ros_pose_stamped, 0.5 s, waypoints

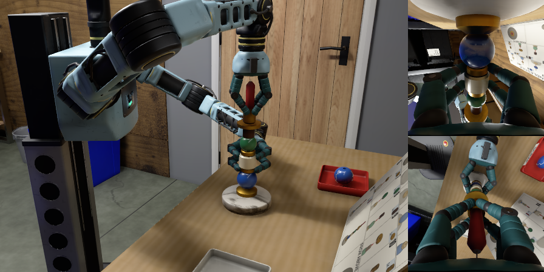R 438 -179 259, 0 0 -100, 100 1 0, 0, tips 19 -9 130, 19 8 130, -19 11 131, -19 -9 130. L 438 -176 115, -22 -98 1, 98 -22 0, 29, tips 19 25 130, 19 -21 129, -19 -25 130, -19 27 131. Base. Camera 339 -1013 495, -1 94 -35, 100 1 -1
right_pose: {position: {x: 0.4382, y: -0.1792, z: 0.2585}, orientation: {x: 0.703, y: 0.711, z: -0.001, w: 0.001}}
right_gripper: {position: 0.0001}
right_thumb: {thumb_x: 0.0190, thumb_y: -0.0087, thumb_z: 0.1304}
right_index: {index_x: 0.0186, index_y: 0.0076, index_z: 0.1300}
right_middle: {middle_x: -0.0186, middle_y: 0.0109, middle_z: 0.1311}
right_ring: {ring_x: -0.0186, ring_y: -0.0087, ring_z: 0.1305}
left_pose: {position: {x: 0.4383, y: -0.1755, z: 0.1148}, orientation: {x: 0.550, y: 0.442, z: -0.552, w: 0.444}}
left_gripper: {position: 0.0293}
left_thumb: {thumb_x: 0.0185, thumb_y: 0.0246, thumb_z: 0.1298}
left_index: {index_x: 0.0186, index_y: -0.0208, index_z: 0.1293}
left_middle: {middle_x: -0.0186, middle_y: -0.0254, middle_z: 0.1300}
left_ring: {ring_x: -0.0186, ring_y: 0.0274, ring_z: 0.1308}
base: {forward: 0.0000, left: 0.0000, turn_left: 0.000}

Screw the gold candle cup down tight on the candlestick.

right_pose: {position: {x: 0.4375, y: -0.1806, z: 0.2582}, orientation: {x: 0.900, y: 0.435, z: -0.002, w: 0.000}}
right_gripper: {position: 0.0000}
right_thumb: {thumb_x: 0.0182, thumb_y: -0.0067, thumb_z: 0.1294}
right_index: {index_x: 0.0186, index_y: 0.0063, index_z: 0.1294}
right_middle: {middle_x: -0.0186, middle_y: 0.0050, middle_z: 0.1291}
right_ring: {ring_x: -0.0186, ring_y: -0.0049, ring_z: 0.1294}
left_pose: {position: {x: 0.4386, y: -0.1757, z: 0.1134}, orientation: {x: 0.550, y: 0.443, z: -0.551, w: 0.445}}
left_gripper: {position: 0.0149}
left_thumb: {thumb_x: 0.0186, thumb_y: 0.0163, thumb_z: 0.1275}
left_index: {index_x: 0.0186, index_y: -0.0058, index_z: 0.1241}
left_middle: {middle_x: -0.0186, middle_y: -0.0035, middle_z: 0.1221}
left_ring: {ring_x: -0.0186, ring_y: 0.0044, ring_z: 0.1238}
base: {forward: 0.0004, left: 0.0002, turn_left: 0.000}
